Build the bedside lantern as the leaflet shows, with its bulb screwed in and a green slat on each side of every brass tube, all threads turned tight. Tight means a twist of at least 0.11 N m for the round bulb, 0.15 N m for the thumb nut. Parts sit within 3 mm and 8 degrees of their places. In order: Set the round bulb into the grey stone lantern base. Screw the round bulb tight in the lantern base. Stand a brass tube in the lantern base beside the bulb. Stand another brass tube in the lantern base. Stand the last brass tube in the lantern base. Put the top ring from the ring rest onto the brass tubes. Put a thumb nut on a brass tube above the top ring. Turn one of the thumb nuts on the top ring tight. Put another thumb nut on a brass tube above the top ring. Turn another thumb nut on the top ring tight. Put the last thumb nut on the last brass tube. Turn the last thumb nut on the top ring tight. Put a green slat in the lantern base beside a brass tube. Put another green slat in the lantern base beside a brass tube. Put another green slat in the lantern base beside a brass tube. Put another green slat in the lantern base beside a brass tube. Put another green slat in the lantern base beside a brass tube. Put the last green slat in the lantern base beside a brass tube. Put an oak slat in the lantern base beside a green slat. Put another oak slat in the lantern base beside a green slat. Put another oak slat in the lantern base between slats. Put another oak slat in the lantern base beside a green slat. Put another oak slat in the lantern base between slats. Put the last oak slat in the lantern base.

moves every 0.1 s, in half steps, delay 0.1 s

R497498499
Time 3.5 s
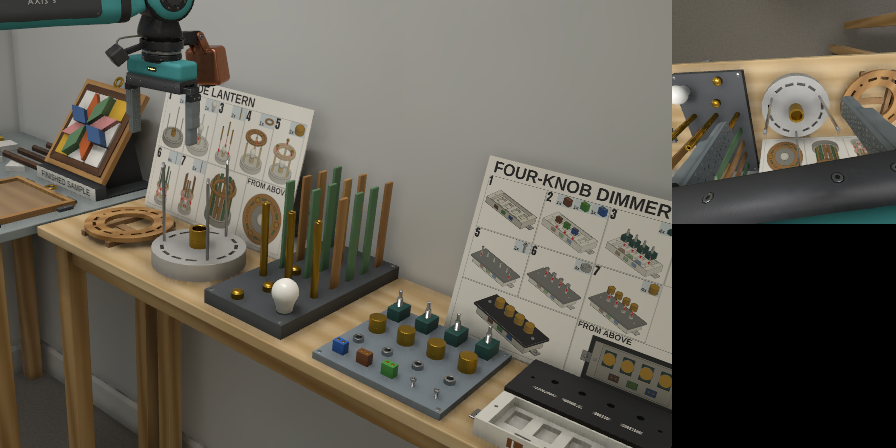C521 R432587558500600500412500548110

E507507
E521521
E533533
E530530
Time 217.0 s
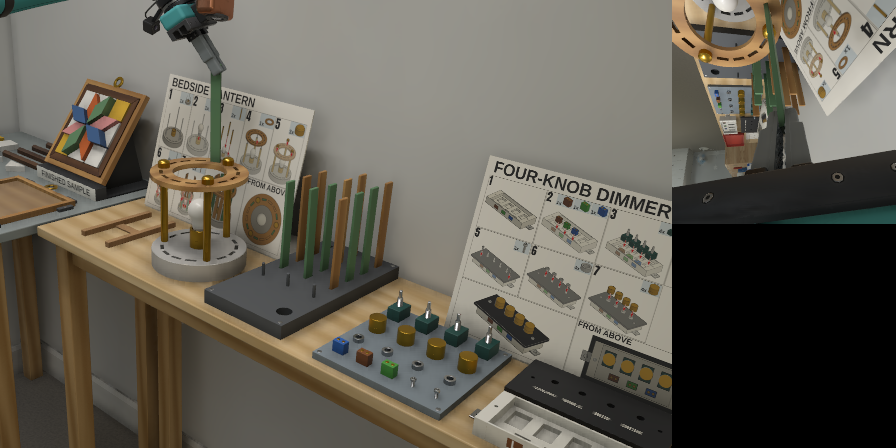C521 R450566599557581484527500596005

hold
hold
hold
R498522501
R499548503498500501500
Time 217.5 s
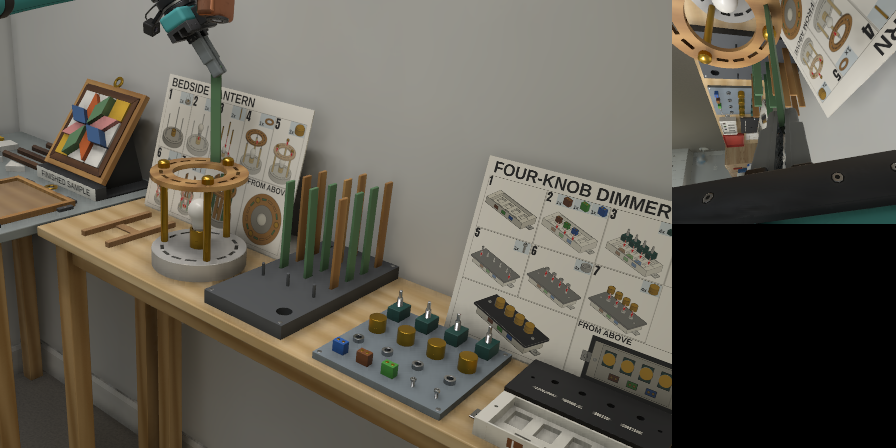C521 R450566599557581484527500596005

R498562501
R500562500
R498556497
R498554497
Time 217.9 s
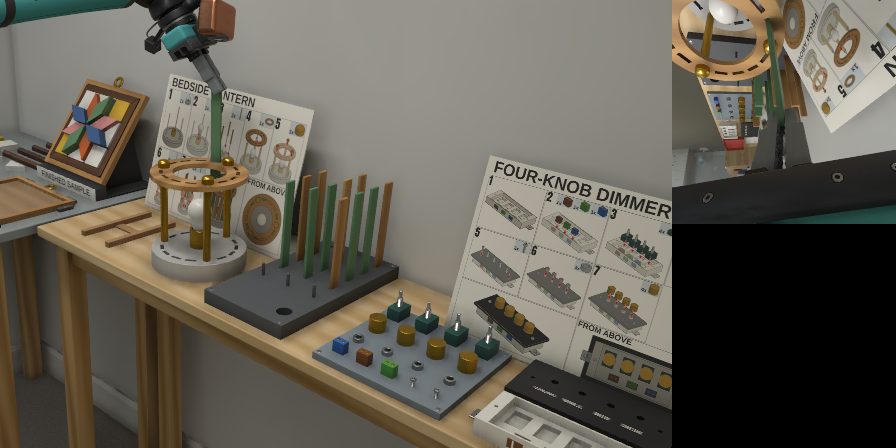C521 R450577599556581484527501596005

R497554499
R497556499
R497556499
R499554498
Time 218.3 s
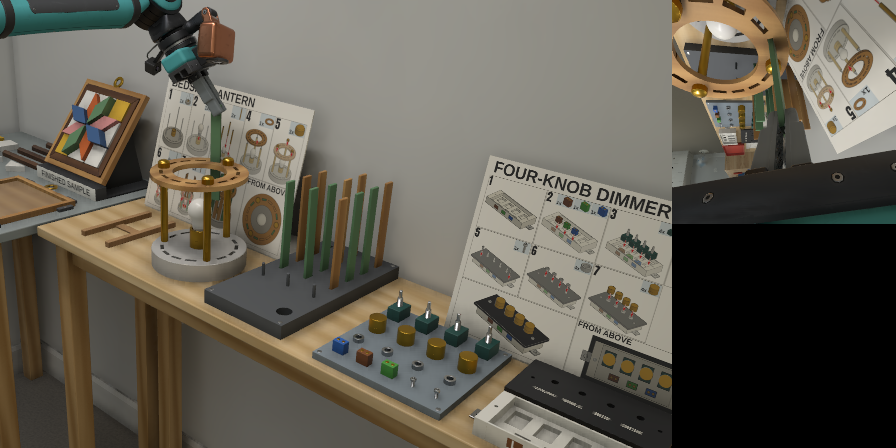C521 R450587599556581484527501596005

R499548498
R499542498
R497538499
R497536499
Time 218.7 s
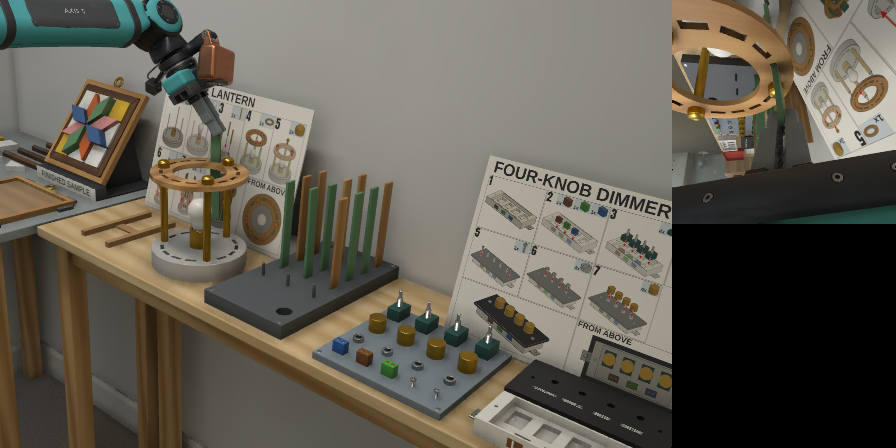C521 R450596599556581484527501596005

R497536499
R499534498
R499524498
hold
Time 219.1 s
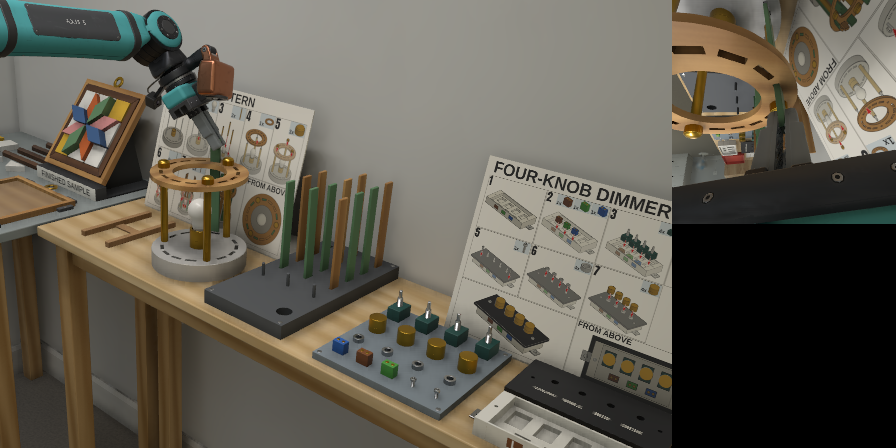C521 R450603599556581484527501596005

hold
hold
R497504499
R497508499502500499519
R497508499
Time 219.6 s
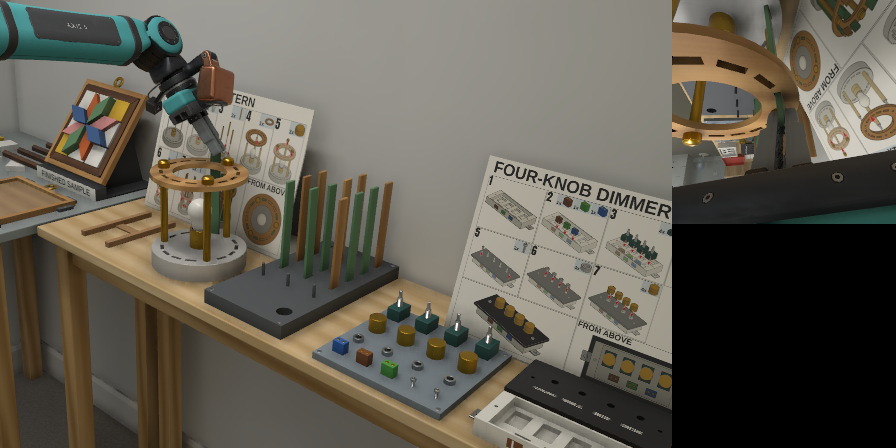C521 R450604599556581484527501596005

R499504498
hold
R499494498
R499474498
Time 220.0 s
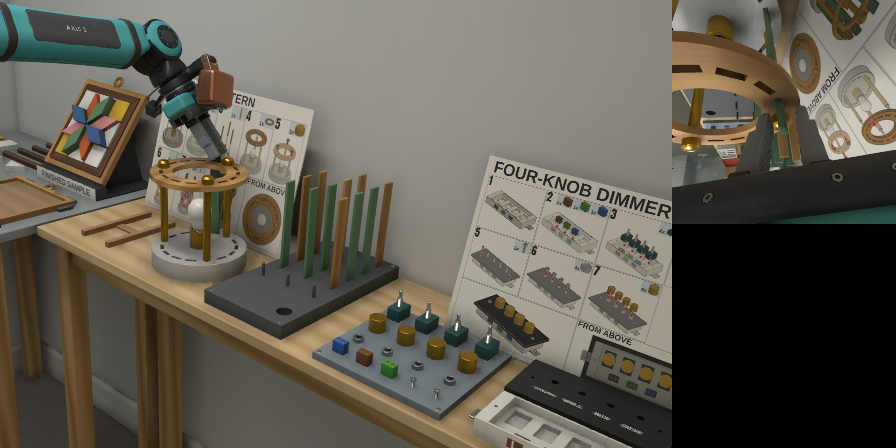C521 R450605599557581484527500596024

R502452496498498501500
R524444489497488506500
R550450479493478513508
R572468468492470518500
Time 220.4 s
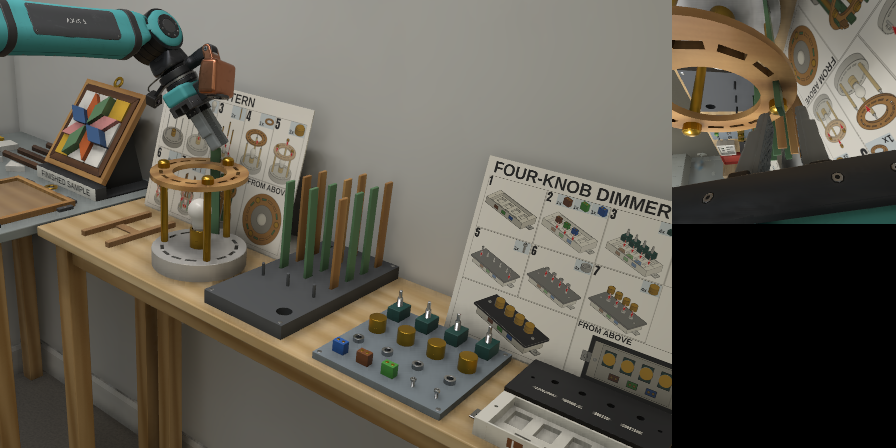C521 R453598598555582485523502597024

R583482464492466520500
R588490461493464520500
R588494461494462519500
R589496462493462519500
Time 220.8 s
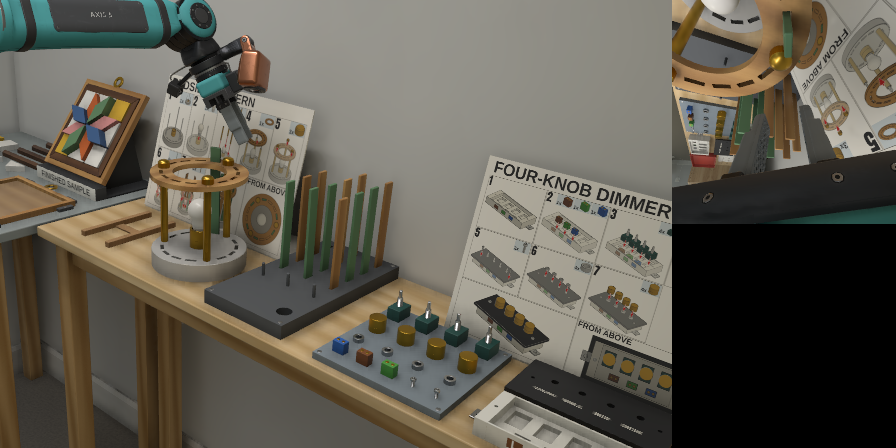C521 R467595592547588492502508600032

R589498463493460516500
R588498462496460515500
R588500460497460514500
R587500461497460516500
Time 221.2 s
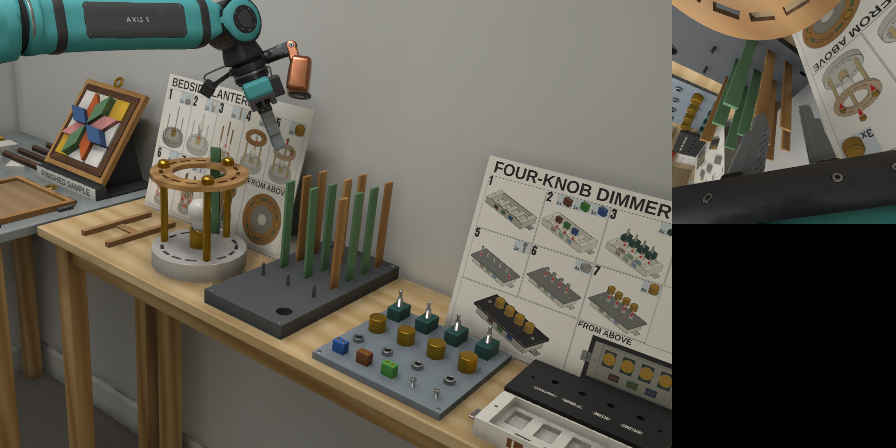C521 R483596586538592499477511597032

R589502463498460514500
R588504464499460514500
R587504461501460513500
R587508462501458511500
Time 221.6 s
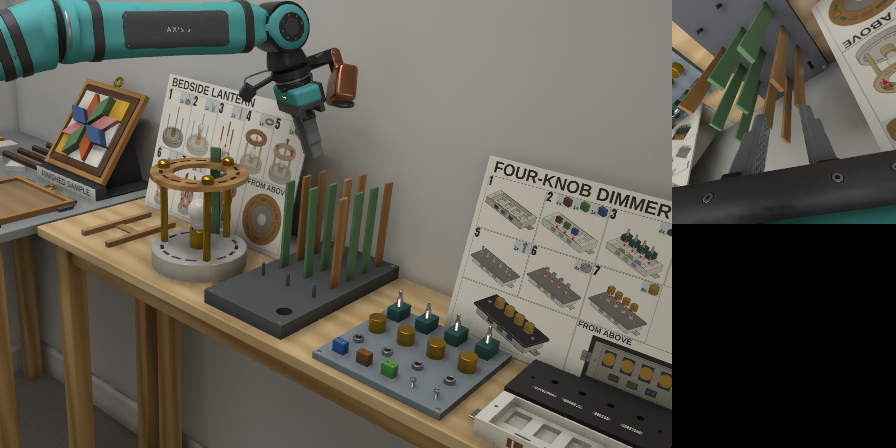C521 R499597579529596506453509588032

R586510463502458512500
R586516464503458511500
R580524465504460509500
R563540471504466508500
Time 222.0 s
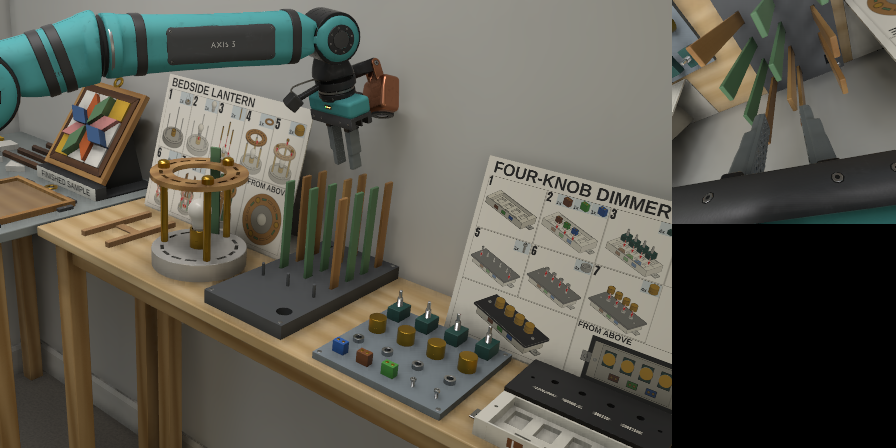C521 R515599573519597513431503573032

R539554481503476505500
R517554491
R504544496
R499524499
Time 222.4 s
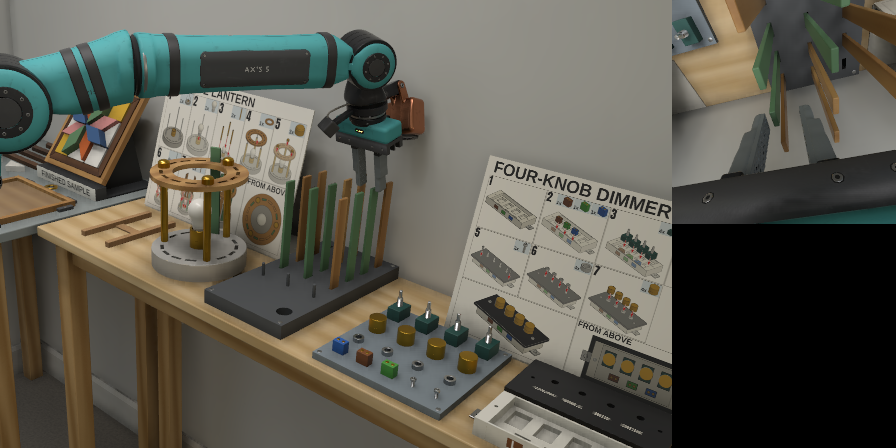C521 R523609570513598517422500563032

hold
hold
hold
hold
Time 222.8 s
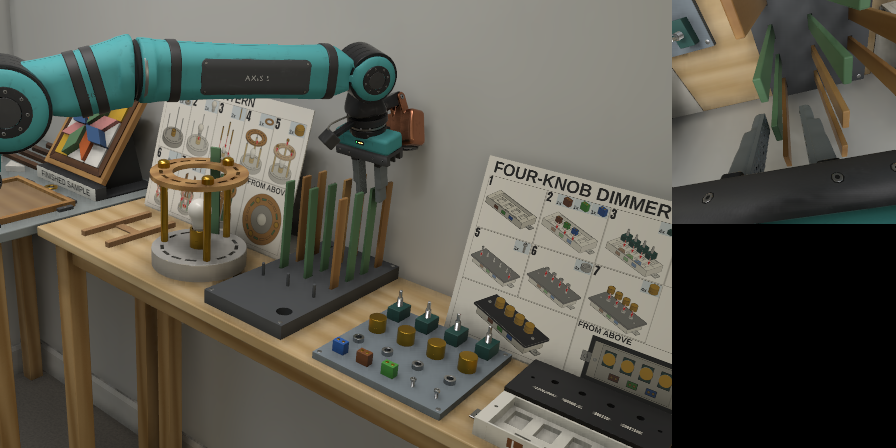C521 R523611570514598517422500563032

R497496500500498500468
hold
hold
hold
hold
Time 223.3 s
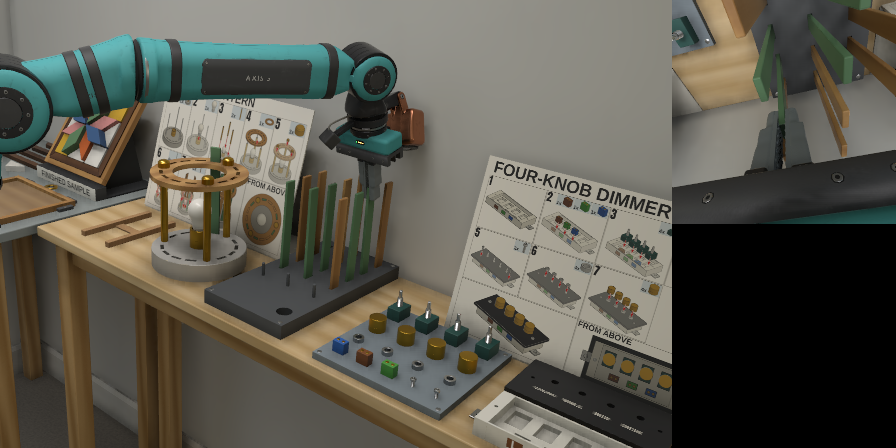C521 R523611570514598517422500562005

hold
R497478500
R497448500
R497410500
R496382498
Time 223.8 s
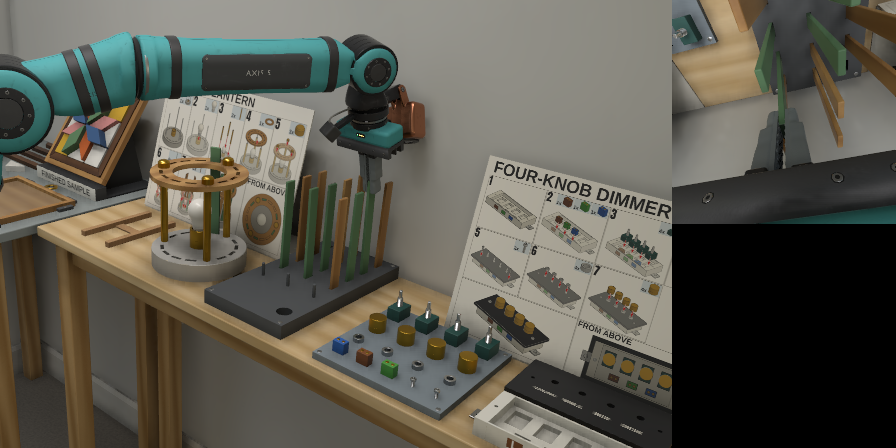C521 R523604570514598517422500562005

R497366497
R499362499
R499362499500498500500
R497362500
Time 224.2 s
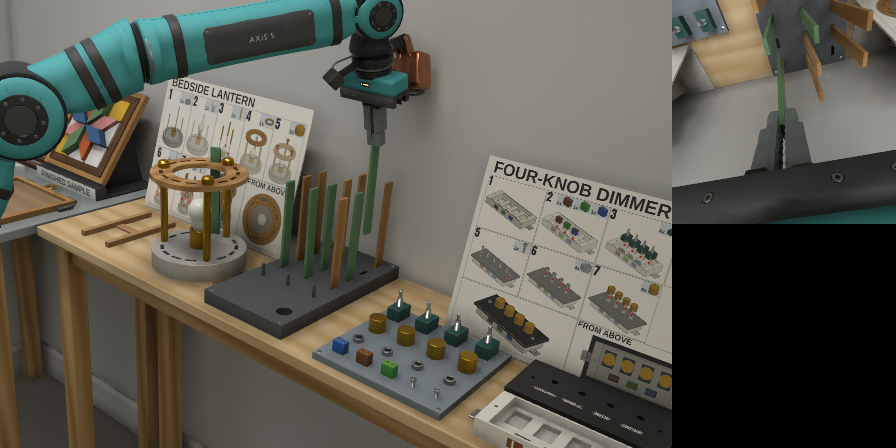C521 R523580570514597518421500562005

R479372504
R447396511500498500500
R412424520500496500500
R383450524
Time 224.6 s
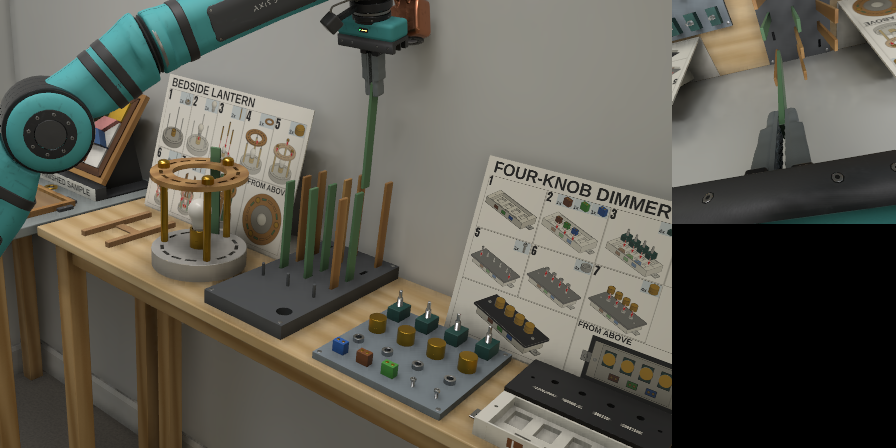C521 R516561572513597518420500561005

R370468527500496500500
R364482529
R363486530500496500500
R362488529
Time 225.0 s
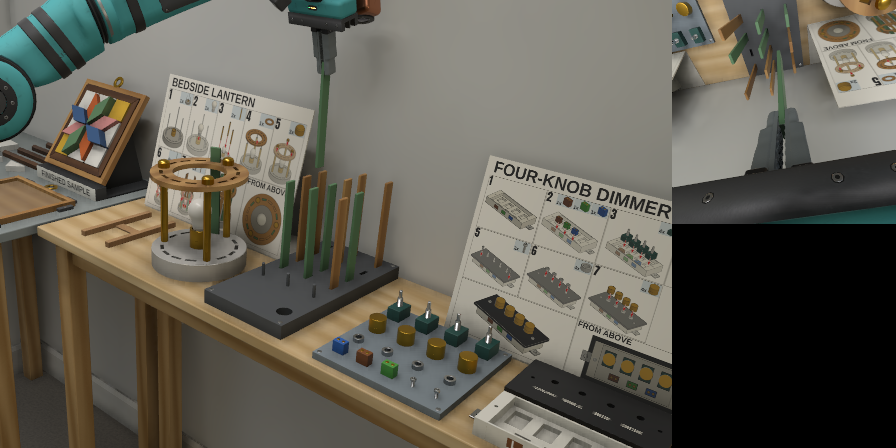C521 R493558577513598518419500559005

R362490531
R362492531500498500500
R363494529500496500500
R363492529
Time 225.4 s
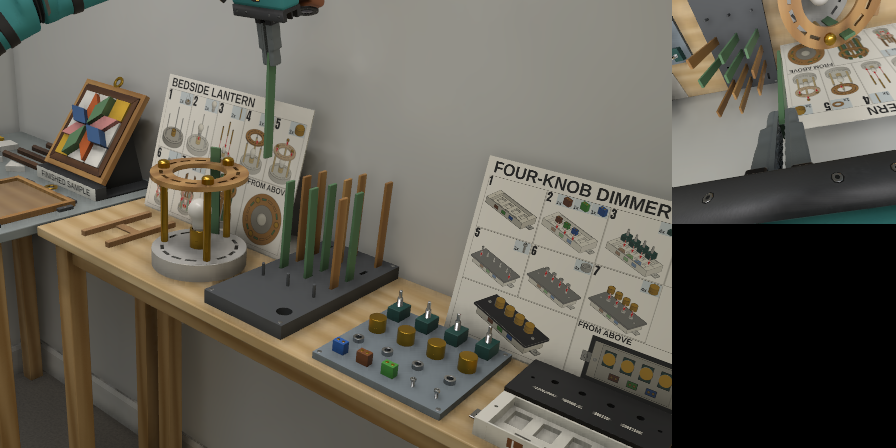C521 R469557583513598518418501558005

R363494531
R363496530501496502500
R368498530
R378498526
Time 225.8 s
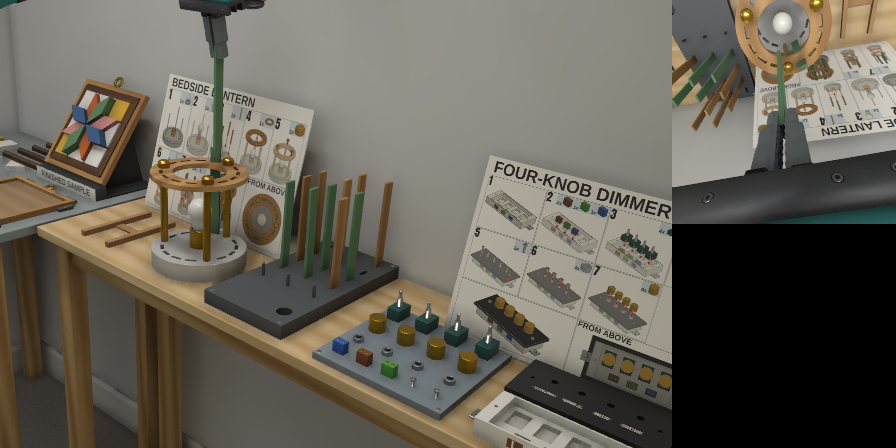C521 R446556588513597518417501556005

R400502520
R429506514500498500500
R459508507
R481504502
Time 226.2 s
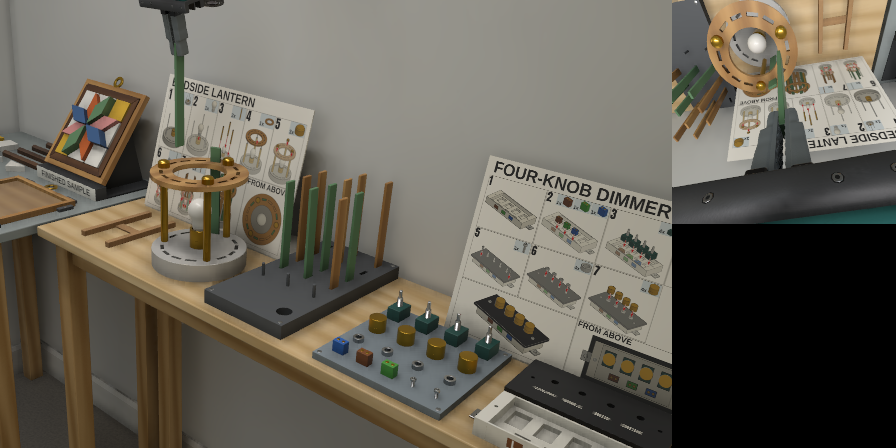C521 R432557591513597518417501555005

hold
hold
hold
R494508502
R491520505
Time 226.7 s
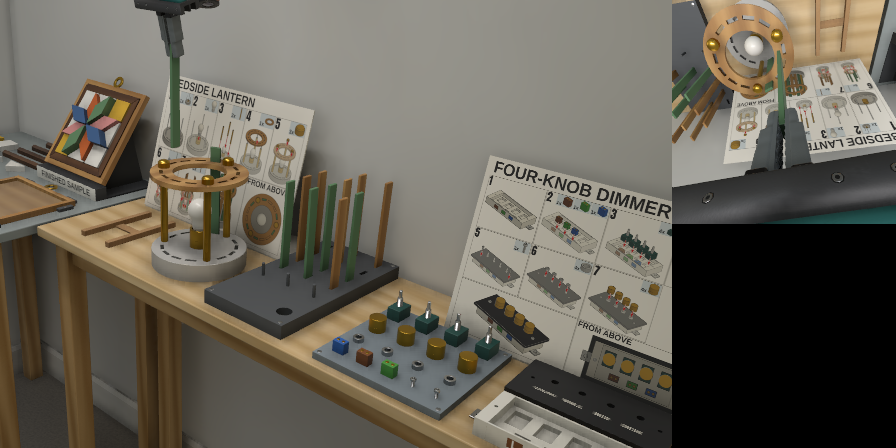C521 R431558591513598518417501555005

R488528507
R489528506
R493526503
R496522501
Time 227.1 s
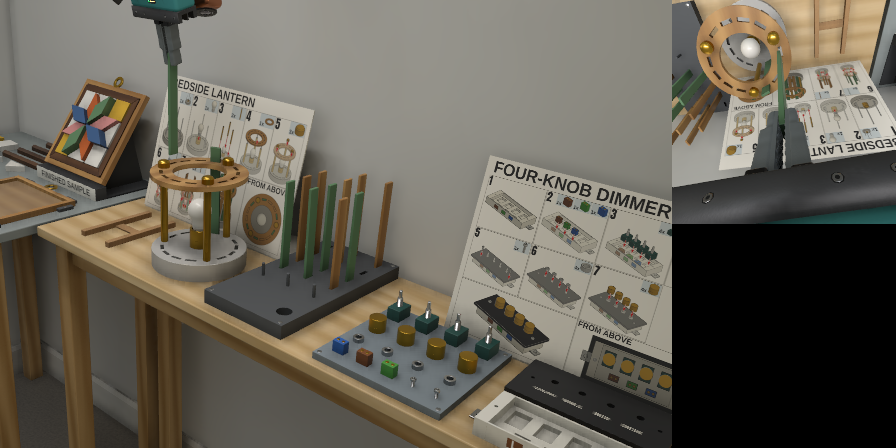C521 R429563593513598518417501555005

R496520498
R496518498
R499512498
hold
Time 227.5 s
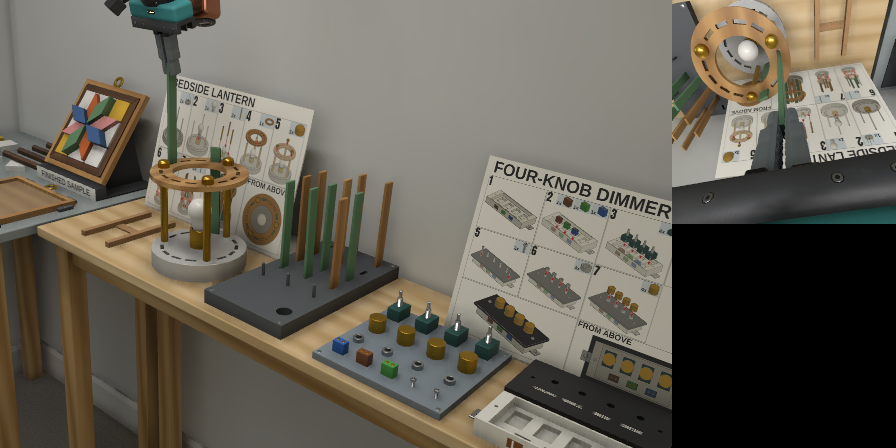C521 R429567593513597518417501555005

R499500498
hold
hold
R497522497
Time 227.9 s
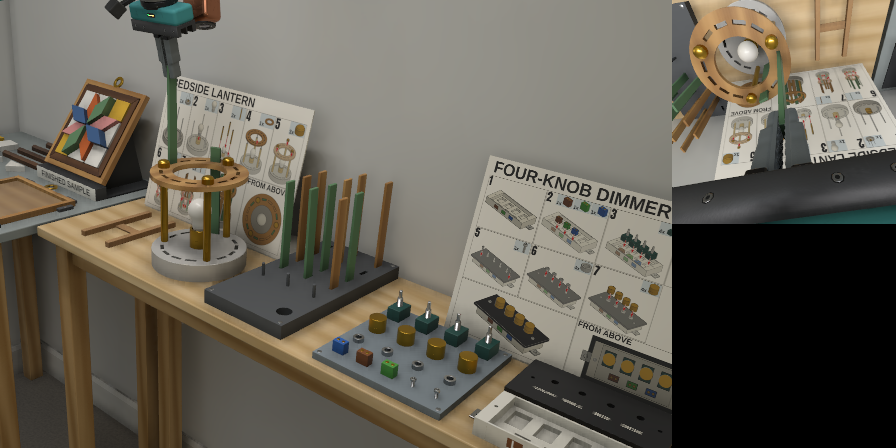C521 R429567593513598518417501555005

R499548496
R499562496
R499560498
R499556498
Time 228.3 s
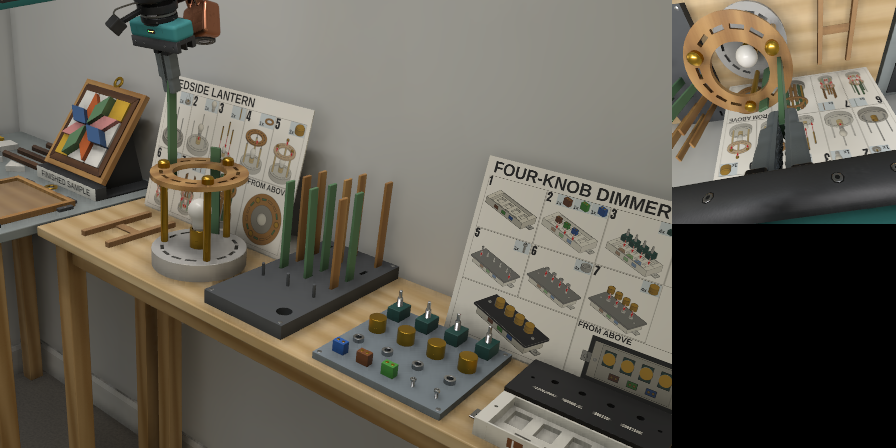C521 R429577593513598518417500555005

R499556498
R497554497
R497554497
R497554497
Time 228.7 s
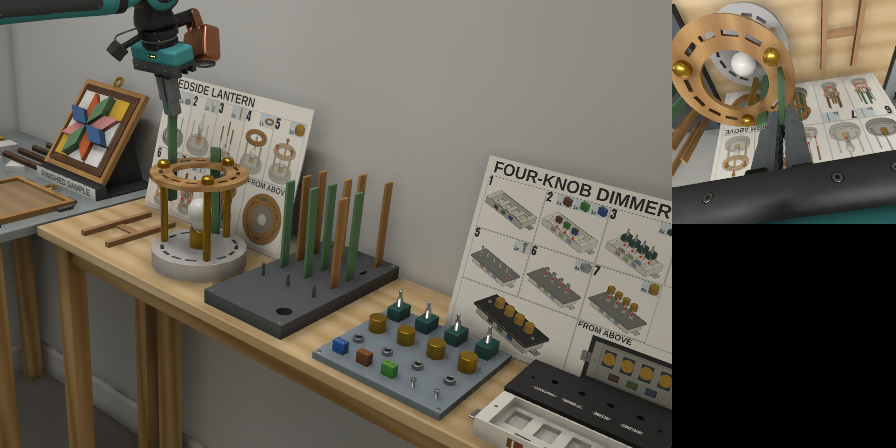C521 R429587593513598518417500555005

R497554500
R497550500
R499544498
R499538498
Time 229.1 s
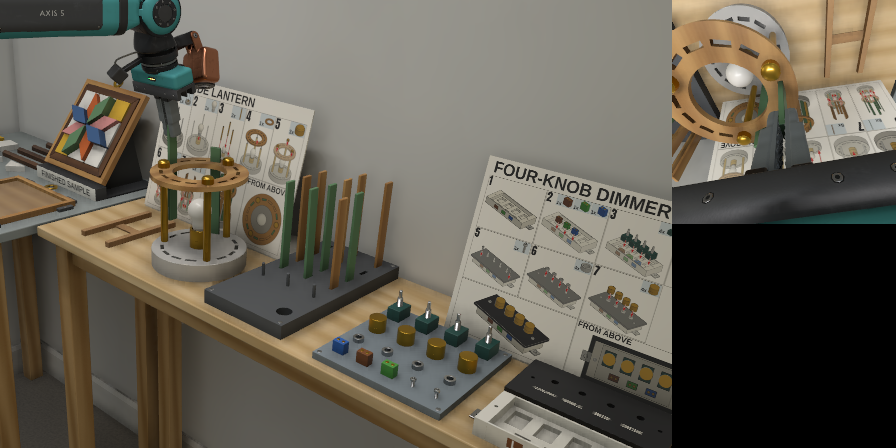C521 R429597593513597518417501555005

R499536498
R499534498
R499532498
R499522498
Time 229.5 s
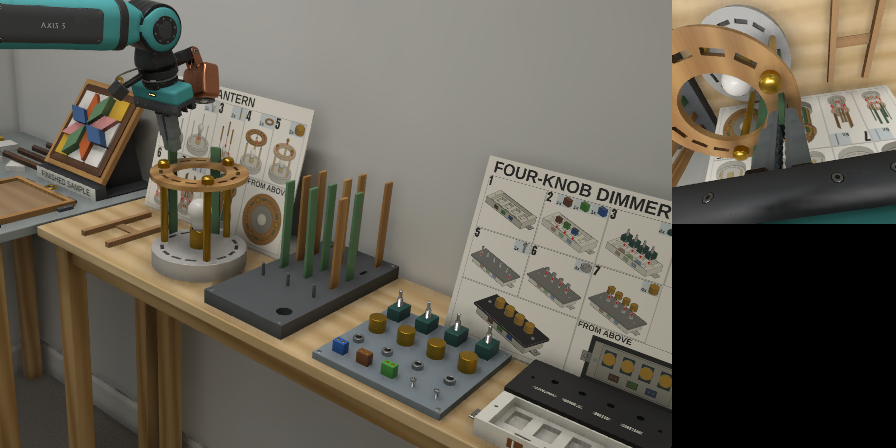C521 R429603593512598518417500555005

R499510498
hold
hold
hold
hold
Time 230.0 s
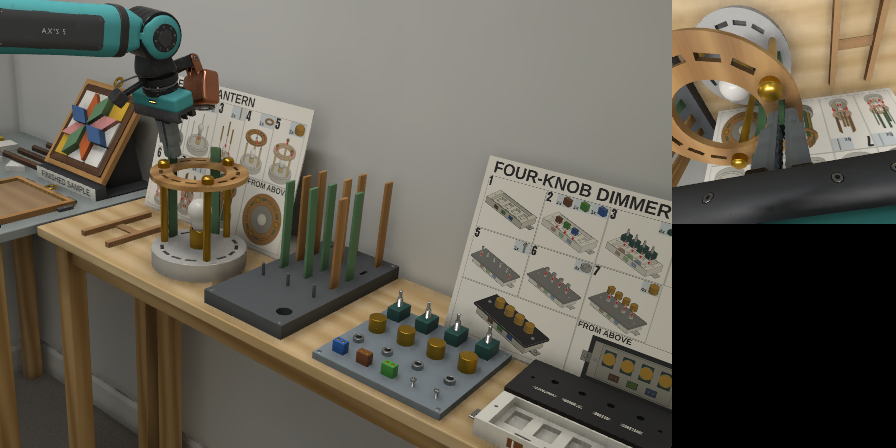C521 R429605593513597518417500555005

hold
R499504498
R499510498500500500519
hold
R499504498
hold
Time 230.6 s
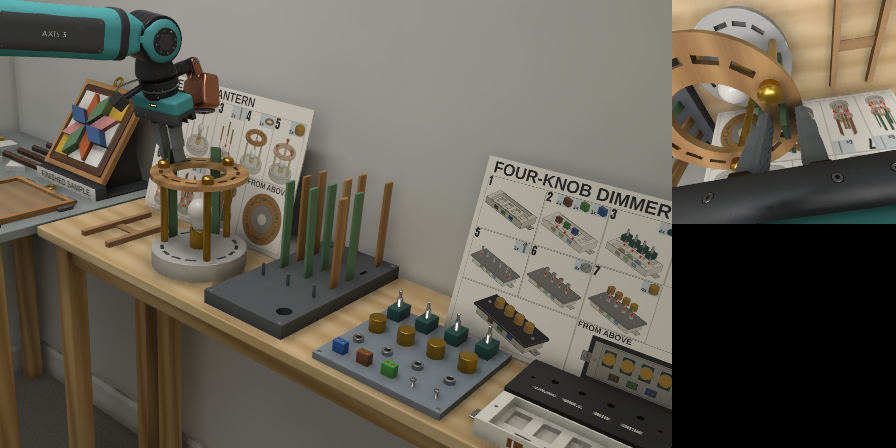C521 R429607593513598518417500555024

R497494500
R497472500
R503450497
R530436489498502501500
R562438478495502504508
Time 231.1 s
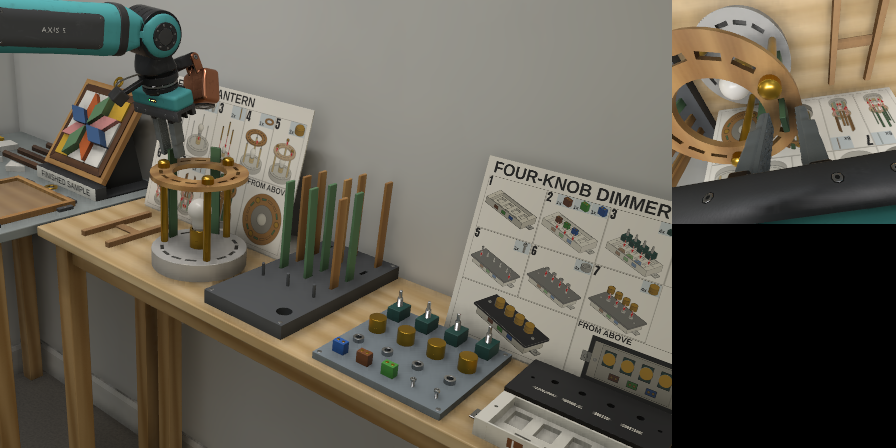C521 R430601592513598518417500555024

R593452471494504505500
R610468464492504506500
R618482461492504506500
R621490461491504505500
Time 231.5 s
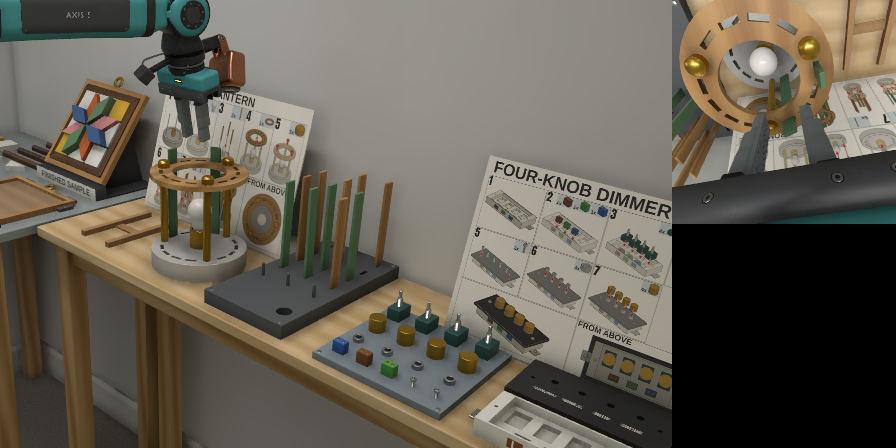C521 R446594588510598514418500557032

R621496461491504505500
R621500462491504505500
R621504462491504505500
R621506462491504505500
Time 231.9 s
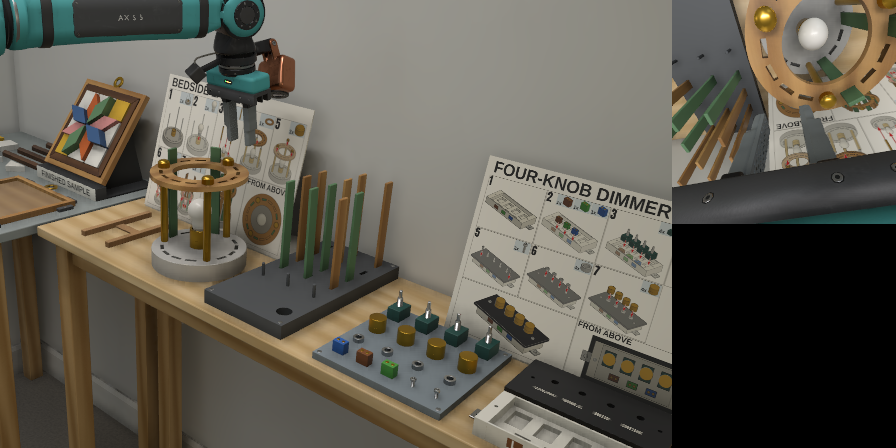C521 R468593581506599509419499559032

R618510461491504505500
R616516463491504505500
R615528464491504505500
R608538465491504505500
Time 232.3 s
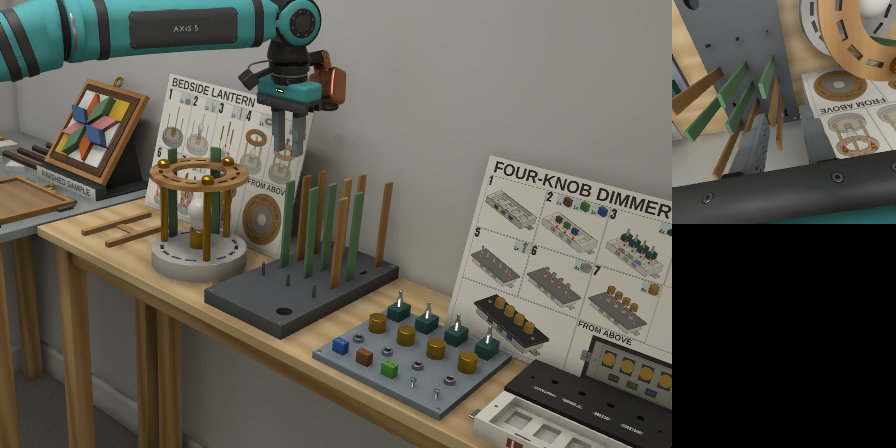C521 R489596574503600504421500561032

R580556475
R547568482495502504500
R517562492
R505548496
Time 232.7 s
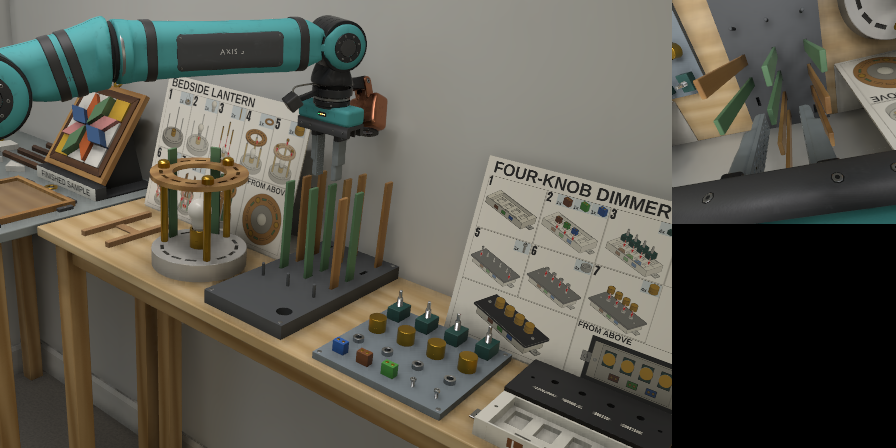C521 R503606570500600500422499562032

R499526498
hold
R497500500
hold
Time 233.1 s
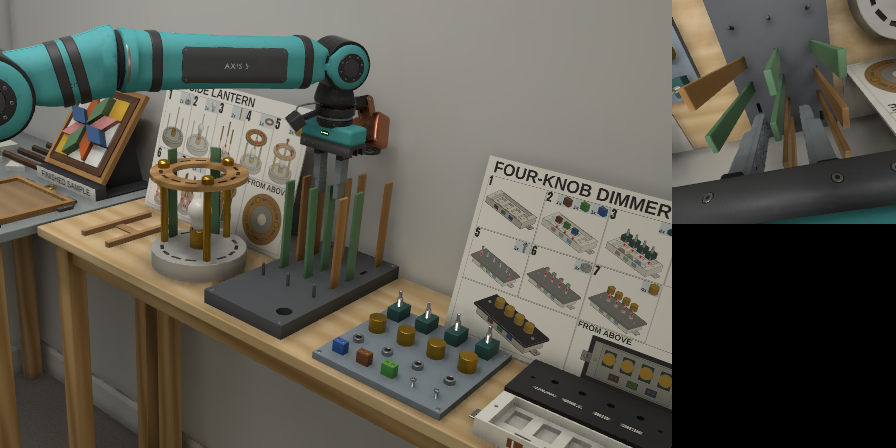C521 R503611570499600500422500563032

hold
R497498500499500498468
hold
hold
R499496498
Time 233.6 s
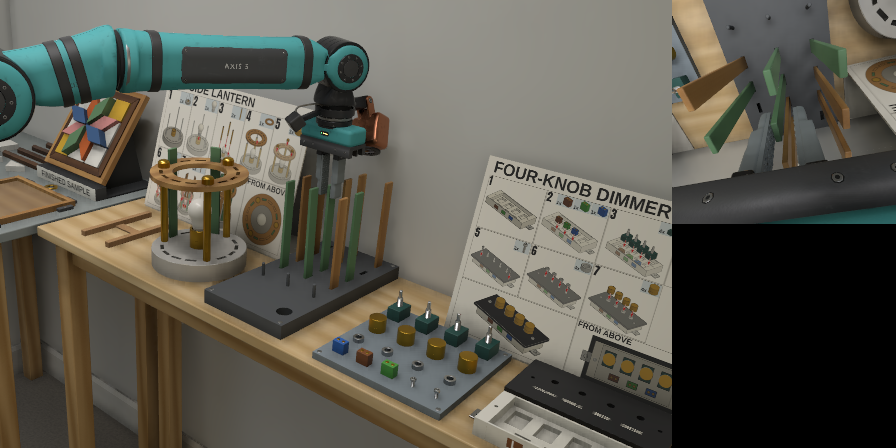C521 R503612570500600499422500563005

hold
hold
R497480500
R497450500
R497416500
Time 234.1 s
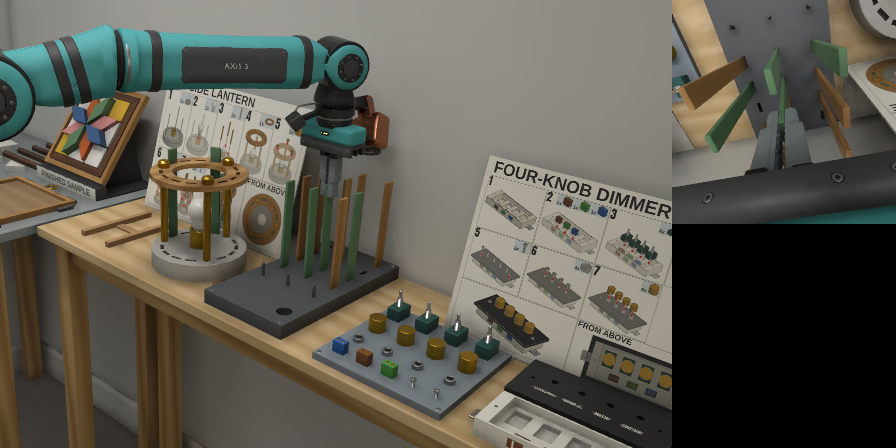C521 R504610570500600499422500563005

R496388498
R496374498500494500500
R496366498500482500500
R497364500500474500500
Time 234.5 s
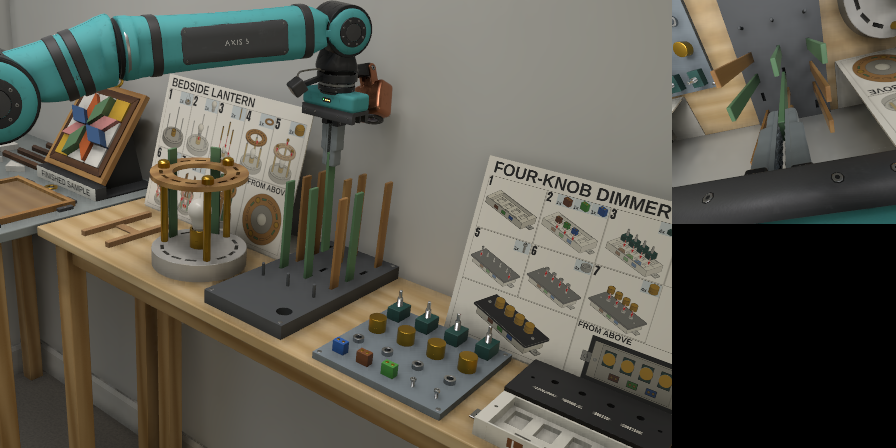C521 R503591570500600500421500561005

R497364500500468500500
R486374500500466500500
R463388501500466500500
R430412505500466500500
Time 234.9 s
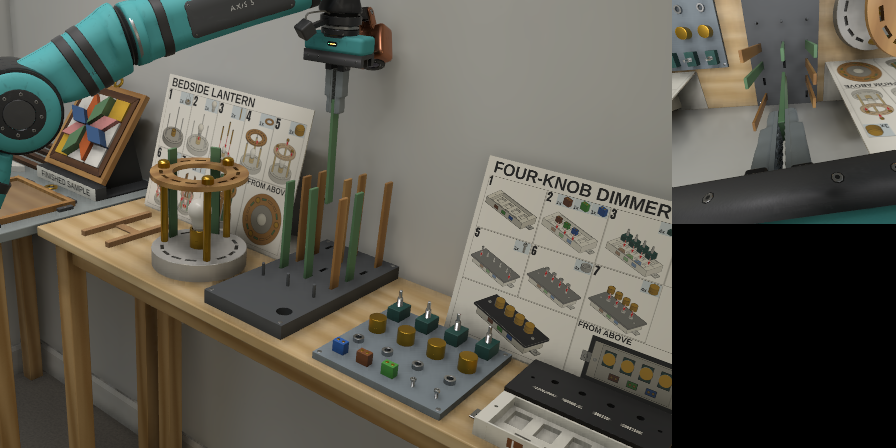C521 R503569570501600500411501545005

R399438510500466500500
R378462513500466500500
R369476514501466502500
R367484513501466502500
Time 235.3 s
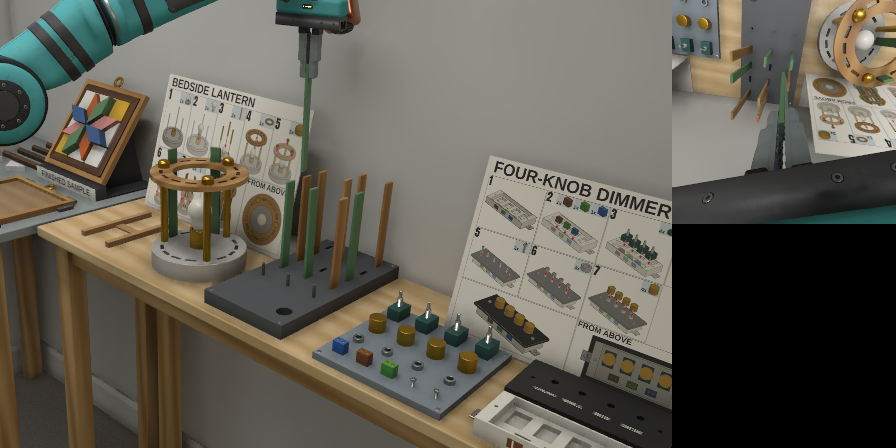C521 R486559572501600500403501525005

R367488512500468502500
R366490513500468500500
R367490513500466500500
R367492514502466500500
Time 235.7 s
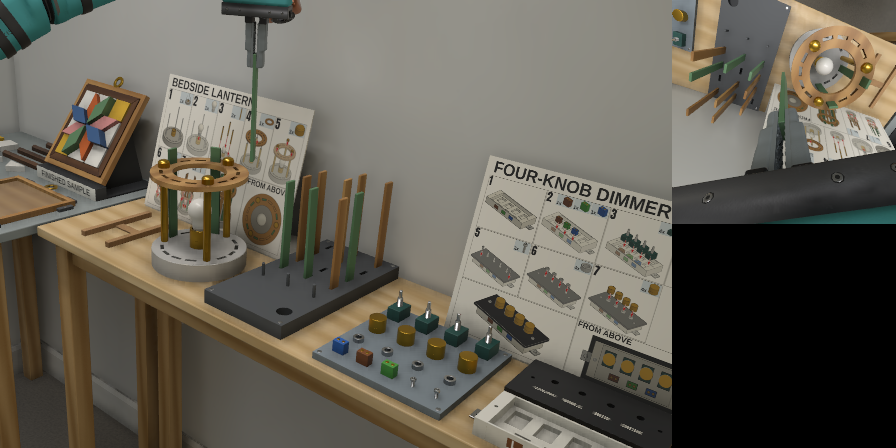C521 R463557575500600499400500505005

R366494515502466500500
R371496514500468500500
R383498512500472500500
R406502509500478502500
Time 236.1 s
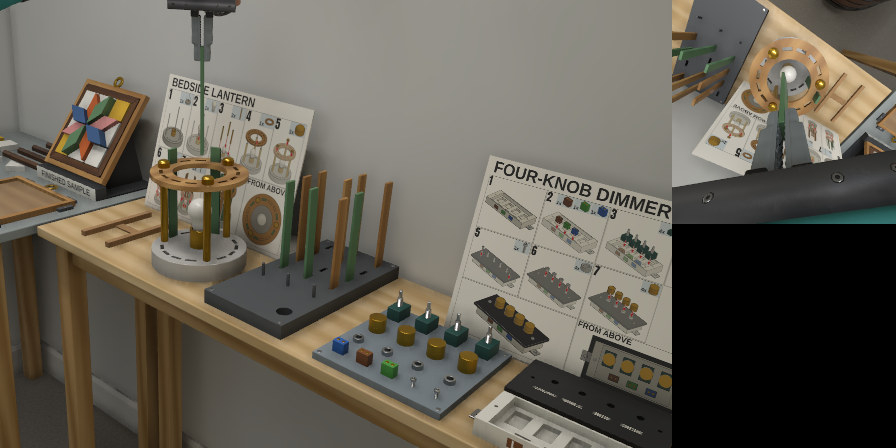C521 R440557577501600500401501484005

R434508504502484502500
R463510502502490502500
R484506500
hold
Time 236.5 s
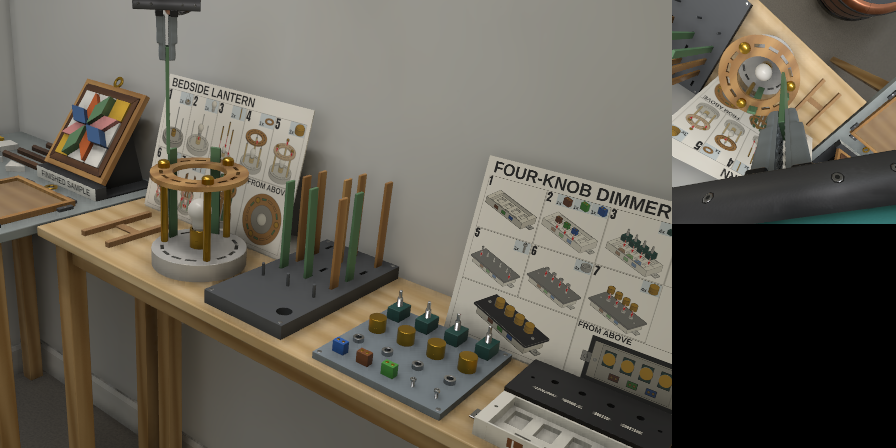C521 R429558578500600500403500475005

hold
hold
R492508498
R488520497
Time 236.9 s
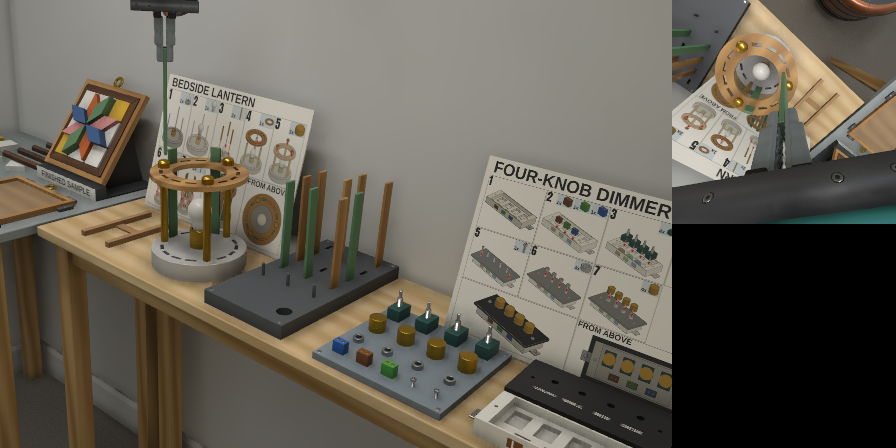C521 R429559579500600500403500475005

R486528497
R488528497
R492526498
R494524499
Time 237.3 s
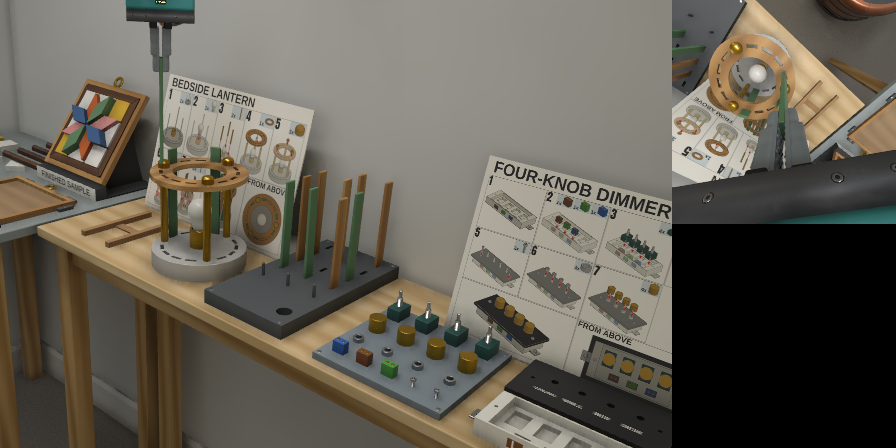C521 R427564578500600500403500475005

R496522499
R497518497
R499512498
hold
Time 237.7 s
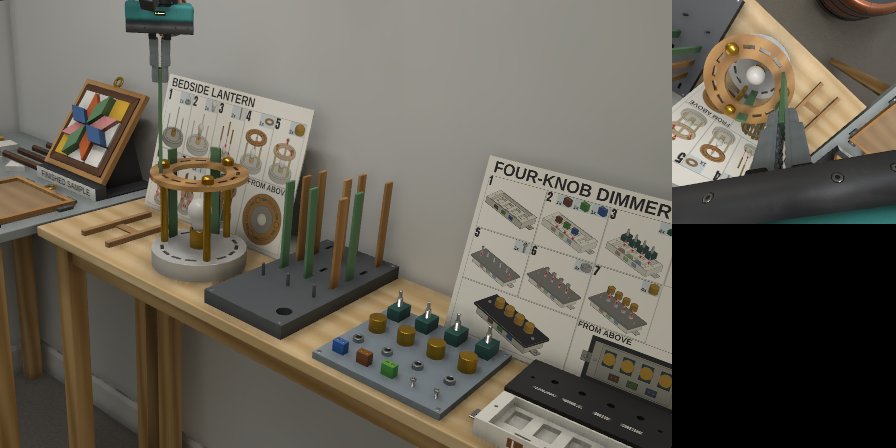C521 R427568578500600500403500475005

hold
hold
R496522499
R496548499
R496562499
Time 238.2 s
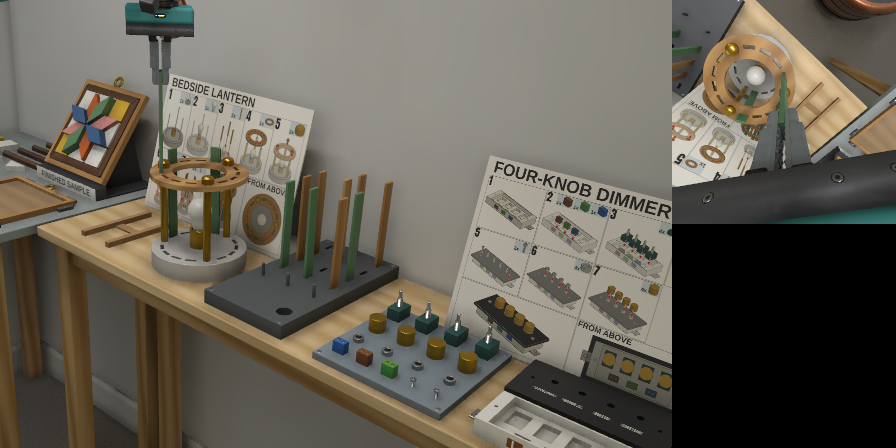C521 R427570578500600500403500475005

R496560499
R496556499
R498556500
R498556499
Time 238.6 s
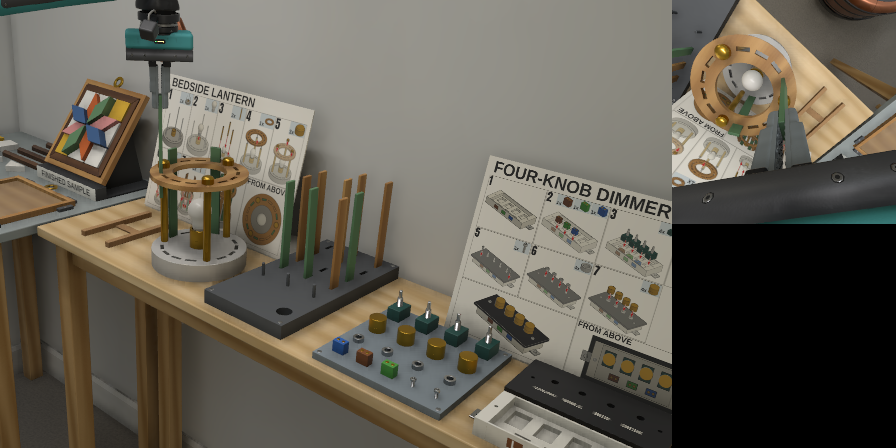C521 R427581578500600500403500475005

R498556499
R498554499
R499554498
R497548497
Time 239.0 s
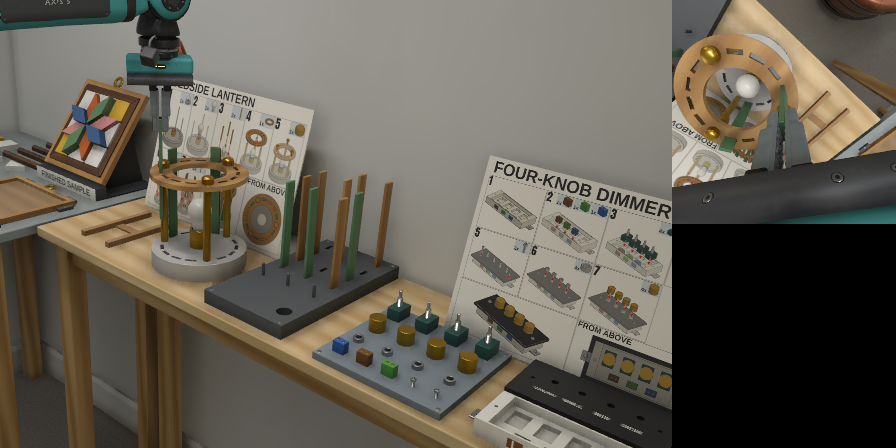C521 R427592578500600500403500475005

R499542498
R498536500
R498536499
R498536500
